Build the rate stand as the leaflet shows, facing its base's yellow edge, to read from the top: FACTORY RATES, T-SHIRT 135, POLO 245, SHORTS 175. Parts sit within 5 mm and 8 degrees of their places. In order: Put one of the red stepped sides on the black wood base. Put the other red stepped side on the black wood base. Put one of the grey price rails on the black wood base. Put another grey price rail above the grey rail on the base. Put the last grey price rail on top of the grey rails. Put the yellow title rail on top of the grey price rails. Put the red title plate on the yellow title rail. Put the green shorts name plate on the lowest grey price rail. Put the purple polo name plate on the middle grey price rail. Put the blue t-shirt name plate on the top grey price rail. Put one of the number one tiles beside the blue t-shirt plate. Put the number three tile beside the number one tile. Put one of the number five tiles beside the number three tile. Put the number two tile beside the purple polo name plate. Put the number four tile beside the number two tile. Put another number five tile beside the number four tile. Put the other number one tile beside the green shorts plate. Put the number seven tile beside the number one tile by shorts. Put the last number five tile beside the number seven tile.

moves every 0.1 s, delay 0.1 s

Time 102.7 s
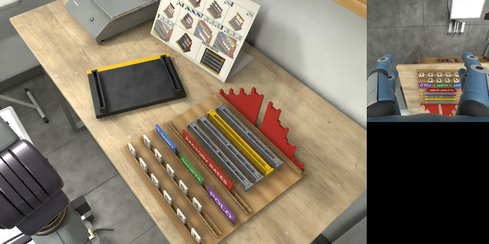C553 R455645291500600500439500579126t518426647i518574647m482574647r482426647e385570354

hold
B505500500
B518500500
B534500500
B545500500
B547500500
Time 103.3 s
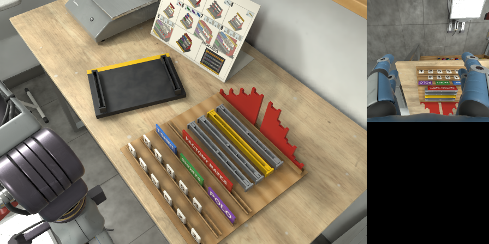C553 R465645299500600500439500579126t518426647i518574647m482574647r482426647e395570361

B539500500
B523500500
hold
hold
hold
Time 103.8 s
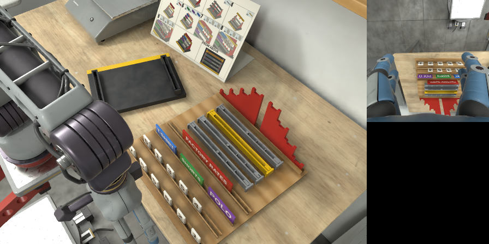C553 R474645305500600500439500579126t518426647i518574647m482574647r482426647e404570368

hold
hold
hold
R495499511500502500500t500503500i500497500m500497500r500503500
R490499524500504500500t500506500i500494500m500494500r500506500
R486499538500508500500t500509500i500491500m500491500r500509500
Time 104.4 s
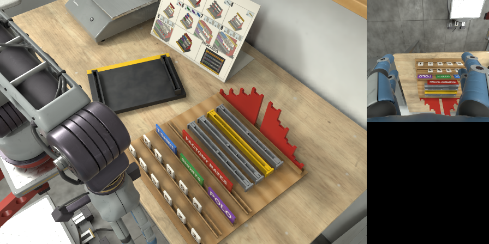C553 R472645309500600500441500580126t518428647i518572647m482572647r482428647e401569372

R484501547500512500500t500510500i500490500m500490500r500510500
R484502553500514500500t500509500i500490500m500490500r500510500
R487504554501515500500t500507500i500490500m500490500r500510500
R490504555501515500500t500505500i500489500m500489500r500511500
R492504555501515500500t500505500i500489500m500489500r500511500
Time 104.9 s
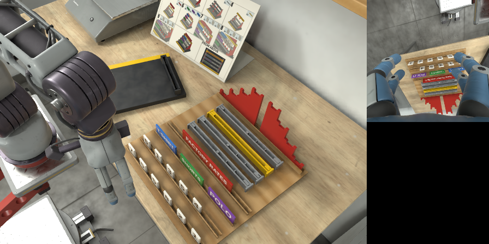C553 R465647335501600500461501592098t518442647i518556647m482556647r482444647e385565387

R496505555501514501500t500506500i500489500m500489500r500511500
R500505555501514501500t500507500i500489500m500489500r500511500
R504506555500515500500t500508500i500489500m500489500r500511500
R507506554500515500500t500509500i500489500m500489500r500511500
R512507553501515500500t500509500i500489500m500489500r500511500
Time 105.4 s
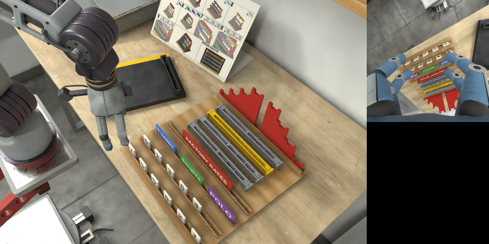C553 R464649365500600499488501599071t518453647i518539647m482539647r482461647e376565391

R516507553501515500500t500509500i500489500m500489500r500511500
R522508551501515500500t500509500i500489500m500489500r500511500
R526508549501515500500t500509500i500494500m500494500r500506500
R531508546501515499500t500510500i500495500m500495500r500505500
R535508543501514499500t500511500
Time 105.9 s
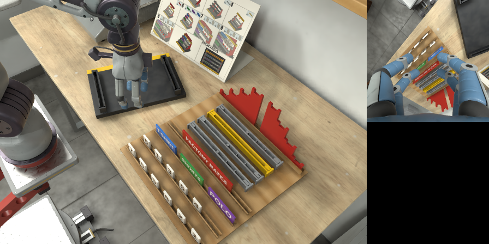C553 R474653392500600499516501599042t518467647i518525647m482525647r482475647e385565391

R540509539501514500500t500506500
R544509536501515500500t500502499i500497499m500497499r500503499
R546508532501515499500t500502500i500500499m500500499r500500499
R548508529501515499500t500502500
R550509525501515500500i500501500m500501500r500499500
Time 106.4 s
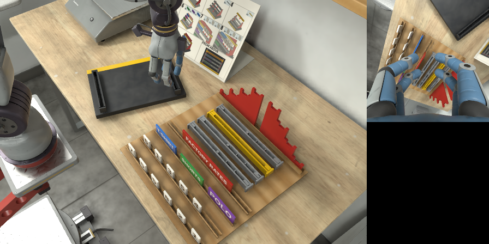C553 R496658412500600499543501590030t518476647i518522646m482522646r482478646e410569396

R552509522501515500500
R552508518500514499500
R553508515500514499500
R554508512500515499500
R555508510500515499500
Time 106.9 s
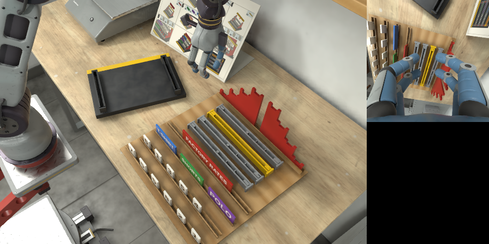C553 R524662422499600500566501575030t518477647i518523646m482523646r482477646e437583403

R554508507500514499500
R552509504501513499500
R544508501501509499500
R532507500500504499500
R517503500
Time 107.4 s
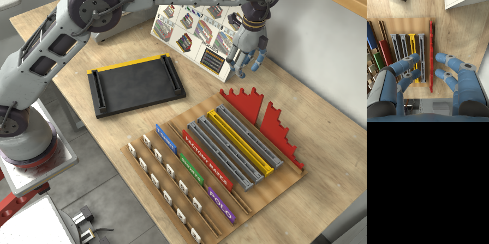C553 R551666425500600500581500559030t518477647i518523646m482523646r482477646e459603406

R506501500
hold
R500501500500500500500
hold
R500501499
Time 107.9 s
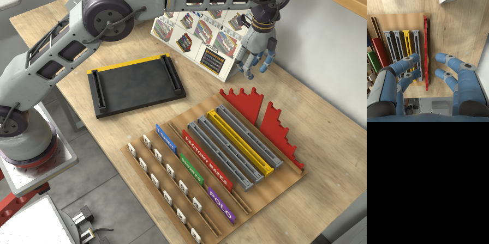C553 R553667425500600500581500559030t518477647i518523646m482523646r482477646e461605406

R499508497
R498517494
R498526495
R499532496
R500534498
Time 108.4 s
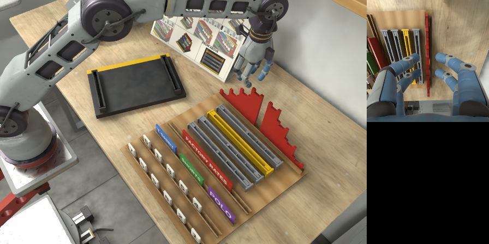C553 R553677423500600500581500559030t518477647i518523646m482523646r482477646e461604406

R500531499
R500530501
R500529501
R500526500
R499521500
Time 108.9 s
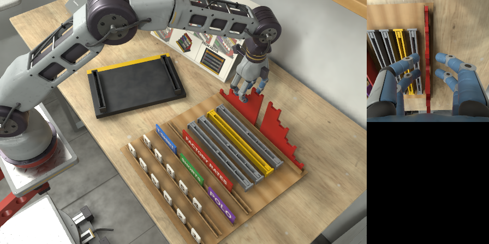C553 R553692423500600500581500559030t518477647i518523646m482523646r482477646e462607406

R500512500
R500504500
hold
Rt500502500i500499500m500499500r500501500
Rt500505500i500496500m500496500r500504500
Rt500505500i500496500m500496500
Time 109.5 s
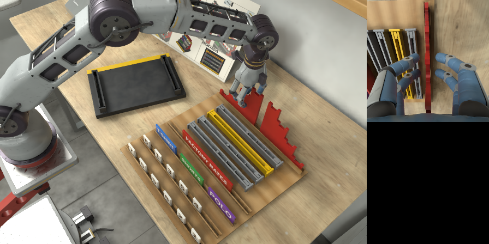C553 R553696423500600500581500559028t518478647i518522646m482522646r482478646e463608406

Rt500505500i500496500m500496500r500504500
Rt500505500i500496500m500496500r500504500
Rt500505500i500496500m500496500r500504500
Rt500505500i500496500m500496500r500504500
Rt500505500i500496500m500496500r500504500
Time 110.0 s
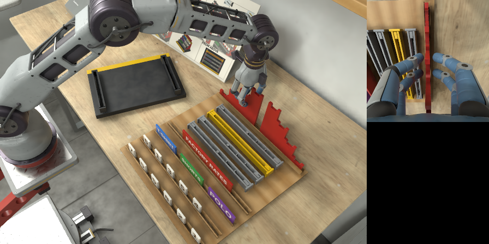C553 R553696423500600500581500559014t518487647i518516646m482516646r482484646e463608406

Rt500505500i500496500m500496500r500504500
Rt500505500i500496500m500496500r500504500
Rt500501500i500495500m500495500r500504500
Ri500501500m500501500r500504500
Ri500501500m500501500r500505500
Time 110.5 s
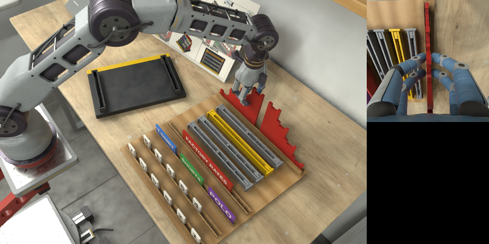C553 R553696423500600500581500559006t518490648i518512647m482512647r482489646e463608406

Rt500503499i500497499m500497499r500501500
Rt500512495i500482493m500482493r500512494
Rt500520489i500471485m500471485r500525485
Rt500526485i500466479m500466479r500533478
Rt500525485m500467480r500532479
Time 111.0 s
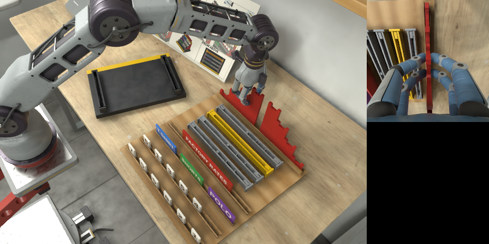C553 R553696423500600500581500559002t518493646i518510646m482510646r482493646e463608406

Ri500467480
R500499500r500531480
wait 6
R500489500
R498479500
R491474501500501500500
R482476503
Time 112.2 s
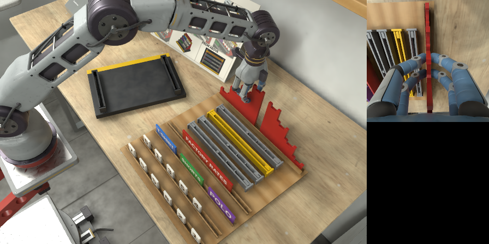C553 R552691423500600500581500559002t518493646i518510646m482510646r482492646e461605406

R468478505500502500500
R456482506500504500500
R448485508500505500500
R446488508500504501500
R446490508500504501500
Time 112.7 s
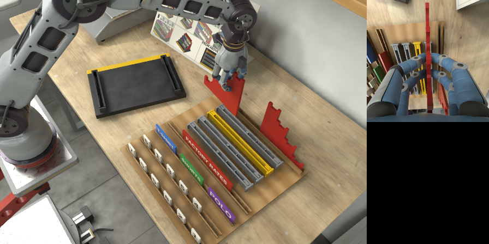C553 R531681426501600500584500554002t518493646i518510646m482510646r482492646e441586405

R447491508500504501500
R446492509500504500500
R446494508500504500500
R446494508501504501500
R447495508501504501500
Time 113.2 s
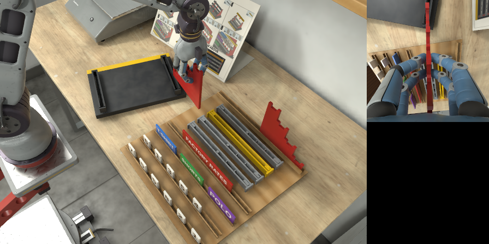C553 R502677430501600500588499547002t518493646i518510646m482510646r482492646e418573403

R446496508500504501500
R446497508500504501500
R446497508500504501500
R446497508500504501500
R446499509500504501500
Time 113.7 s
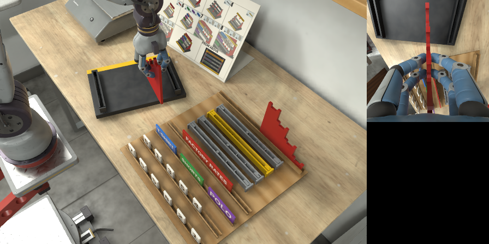C553 R472676435500600500591500541002t518493646i518510646m482510646r482492646e396566399

R446500508500504500500
R446501508500504500500
R446502508500504501500
R448505508501504501500
R450508508501504501500
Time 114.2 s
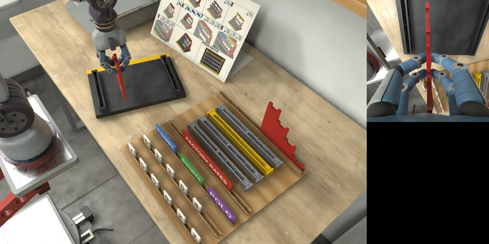C553 R443677439501600500594499534002t518493646i518510646m482510646r482492646e377565389

R461511506
R474513504500501501500
R487509502
hold
hold
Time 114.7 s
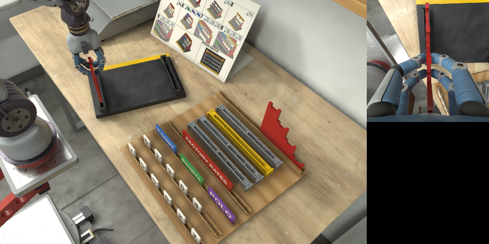C553 R428682441500600500595500531002t518493646i518510646m482510646r482492646e374565385

hold
R499508501501499500500
R497516501502499499500
R498516500
R499512500
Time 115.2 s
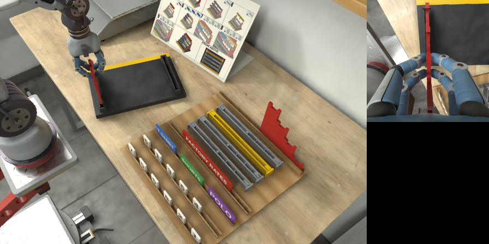C553 R427686442501600502595499531002t518493646i518510646m482510646r482492646e376565387

R500511500
R500510500i500466479r500530481
R500511501
R499512502
R499510503
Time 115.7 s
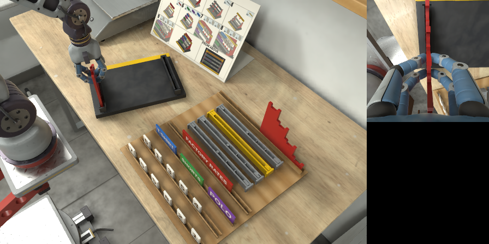C553 R427691441501600503595498532001t518493646i518510646m482510646r482492646e378565390

Rm500467479r500531480
hold
hold
R500502502499500499500
R500500501
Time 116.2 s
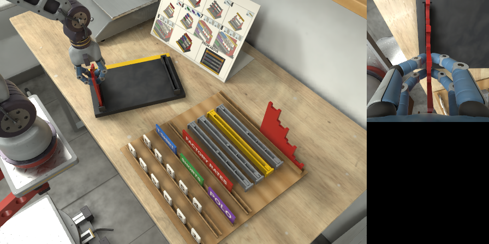C553 R427692441501600504595498531001t518494646i518511645m482510646r482492646e378565389

R499498500499500499500
R499496499
R500497498
hold
hold
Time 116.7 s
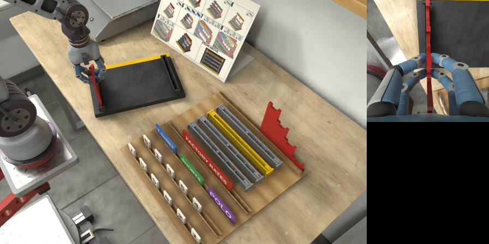C553 R427690441501600504595497531002t519493646i518511646m482510646r482492646e376565388

hold
R500500500499500499500
R500500500498500499500
R499501500497500499500
R499502501496500499500
R500503502496500498500
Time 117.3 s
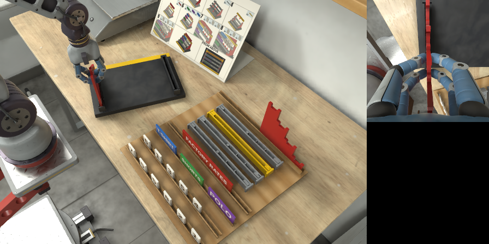C553 R427691441502600502595497531002t519493646i518511646m482510646r482492646e377565389

R500504502496500498500
R499504502497500499500
R500503501497500499500
R500502500
R500502500
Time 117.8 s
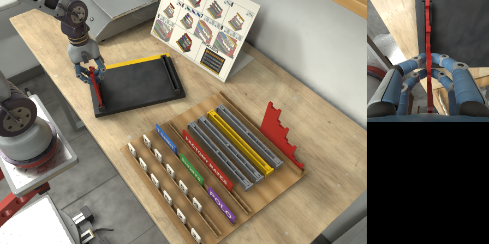C553 R426693442504600498595497531002t519493646i518511646m482510646r482492646e380565391

R500502500
R500501499499500500500
R500500499
hold
Rt500518490i500473486m500474486r500524486
Rt500506497i500490496m500491496r500509496
Rt500499500i500500501m500501500r500500501
Ri500501500r500499500
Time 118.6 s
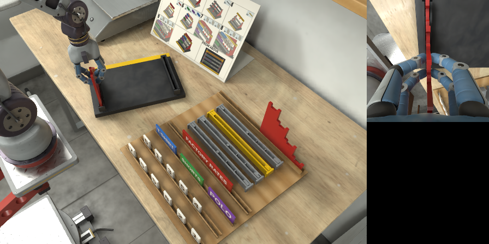C553 R426693442504600497595497531004t519492646i518512646m482511647r482491646e380565392

hold
Rt500500499i500500499m500500499r500500499
Rt500497499i500502499m500502499r500498499
Rt500492500i500507500m500506500r500493500
Rt500490501i500509500m500508500r500491500
Rt500493501i500506501m500505501r500493501
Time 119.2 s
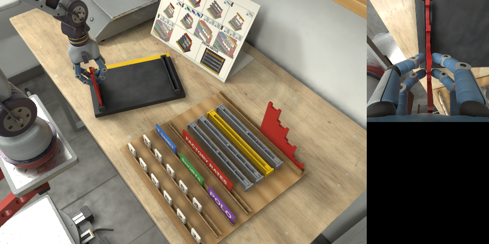C553 R426693442504600497595497531016t519486646i518517646m482516646r482486646e380565392

Ri500501500m500502500
Ri500498500
R500499500i500498500
R500491500
R500481500
R500475500
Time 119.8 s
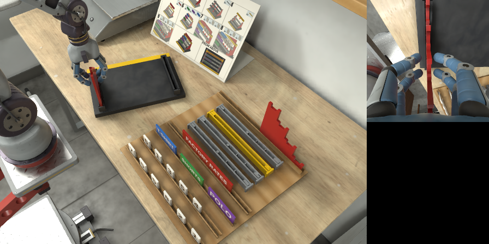C553 R426690442504600497595497531023t519481647i518519646m482519646r482481647e378565389

R500472500
R500468500
R502465500t500498500i500502500m500502500r500498500
R507471494499503500500t500496500i500504500m500504500r500496500
R513479488499507499500
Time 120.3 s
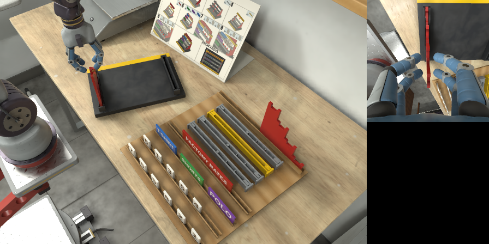C553 R427674442505600497595496531025t519480647i518520646m482520646r482480647e370566380

R520486483499512499500
R525489481499516498500
R528493480499519498500
R529494480499519498500
R530495480499519497500
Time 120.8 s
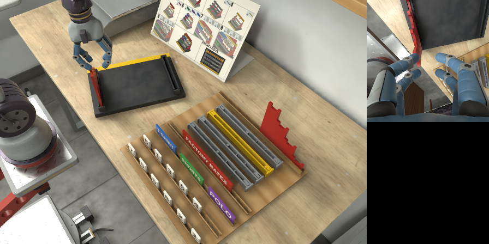C553 R439667432506600495600495504030t519477647i518523646m482523646r482477647e369566383

R529496481499519497500
R530496482499519497500
R531497482499519497500
R531497483499519496500
R531497484499519496500
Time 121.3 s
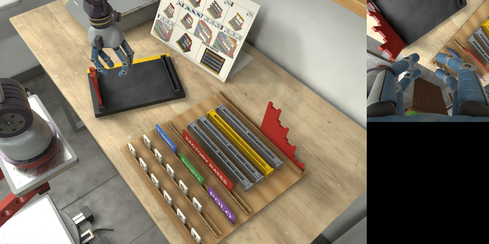C553 R456665422508599491595490469030t519477647i518523646m482523646r482477647e375565388

R531497484500519496500
R532498484500519496500
R533498485500519496500
R533499486500519496500
R533499486500519496500
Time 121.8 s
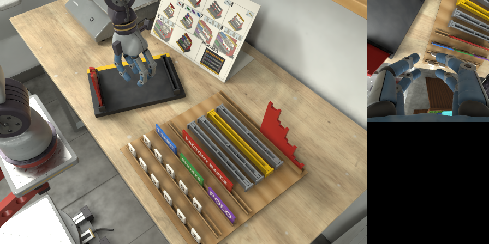C553 R471664414510599489579485441030t519477647i518523646m482523646r482477647e383565392

R533499487500519496500
R533499488500519496500
R533499489500518496500
R534499489500518496500
R534500489500519495500
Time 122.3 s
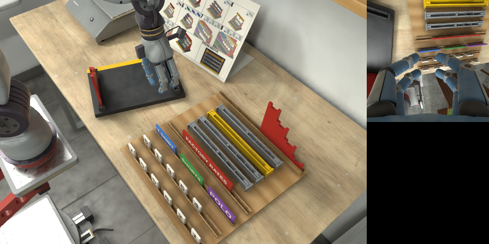C553 R491663407512598485549481415030t519477647i518523646m482523646r482477647e400567395

R534500490500519495500
R534500491501518495500
R535500491501518495500
R535500491501519495500
R535501493501519495500
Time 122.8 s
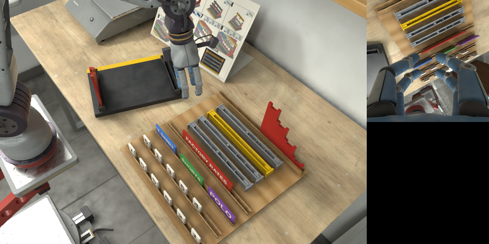C553 R510663401514597482515480403030t519477647i518523646m482523646r482477647e415571397

R535501494500518495500
R535501494500518494500
R535502494501519494500
R535502495502518494500
R536502496501518494500
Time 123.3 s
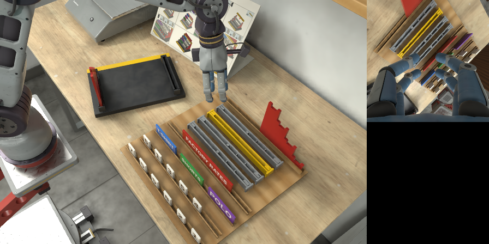C553 R529664398516596479479482404030t519477647i518523646m482523646r482477647e431578398

R536502497501518494500
R536504497502518494500
R535503497502518494500
R535504498501518494500
R536505500501518494500
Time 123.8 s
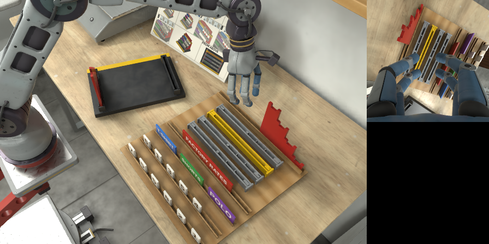C553 R549665396518595476446489417030t519477647i518523646m482523646r482477647e447590399

R536505501502518493500
R535506501502518493500
R533508501502517494500
R529512503501512496500
R523513503500506497500
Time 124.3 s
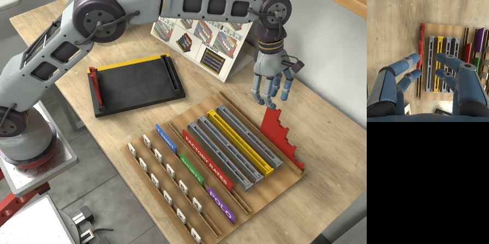C553 R567668397519594473421499438030t519477647i518523646m482523646r482477647e463606401

R513509502
R504503500
hold
hold
R500509500
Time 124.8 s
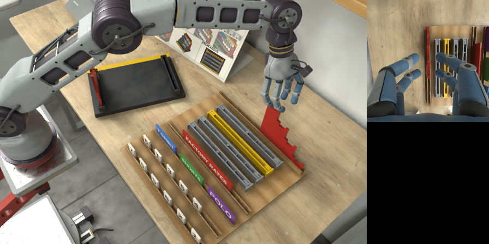C553 R572671397520594472420500441030t519477647i518523646m482523646r482477647e465610402

R499519500501500500500
R499527499
R499529499
R500531500
R500530500
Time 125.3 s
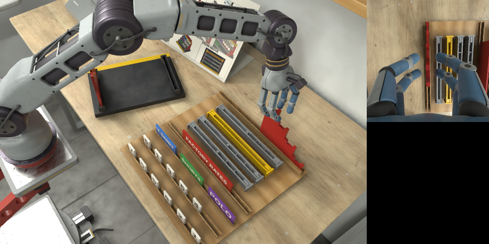C553 R572685397520594473419500441030t519477647i518523646m482523646r482477647e466611402

R500527500
R500522500
R500513500
hold
hold
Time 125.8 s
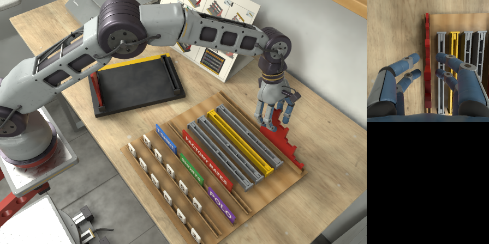C553 R572694397520594473420500441030t519477647i518523646m482523646r482477647e468614402

Rt500502500i500499500m500499500r500502500
Rt500505500i500495500m500496500r500505500
Rr500505500
Rt500505500i500495500m500496500r500505500
Rt500505500i500495500m500496500r500505500
Rt500505500i500495500m500496500r500505500
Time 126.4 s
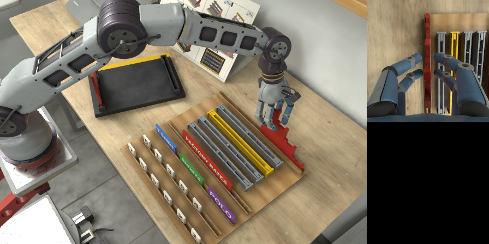C553 R572694397520594473420500441019t519483647i518518646m482519646r482483647e468613402

Rt500505500i500495500m500496500r500505500
Rt500505500i500495500m500495500r500505500
Rt500505500i500495500m500495500r500505500
Rt500505500i500495500m500495500r500505500
Rt499500500i500500499m500495500r500506500
